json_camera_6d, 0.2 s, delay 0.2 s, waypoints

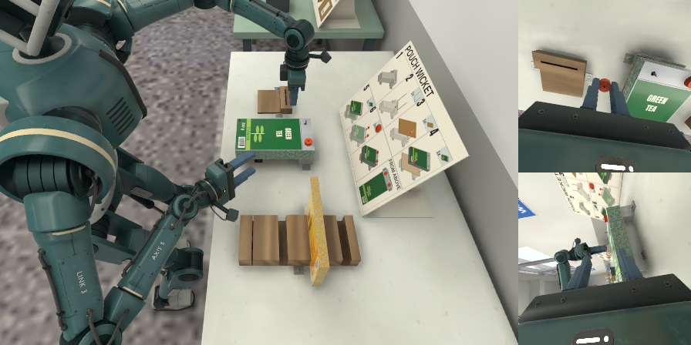R -24 -23 823, 72 -51 47, -1 68 74, 50. L 106 -230 979, 1 60 80, -1 80 -60, 20. Base. Camera 762, -1 -59 -80
{"right": {"position": [-0.024, -0.023, 0.823], "rotation": [0.696, 0.532, -0.482, -0.005, 0.675, 0.738], "gripper": 0.050}, "left": {"position": [0.106, -0.230, 0.979], "rotation": [1.000, 0.000, -0.010, -0.006, 0.802, -0.598], "gripper": 0.020}, "base": [0.000, 0.000, 0.000]}

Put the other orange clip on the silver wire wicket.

{"right": {"position": [-0.025, -0.023, 0.825], "rotation": [0.697, 0.534, -0.479, -0.004, 0.671, 0.742], "gripper": 0.050}, "left": {"position": [0.146, -0.186, 0.921], "rotation": [1.000, -0.005, -0.010, -0.002, 0.802, -0.598], "gripper": 0.009}, "base": [-0.001, 0.000, 0.000]}
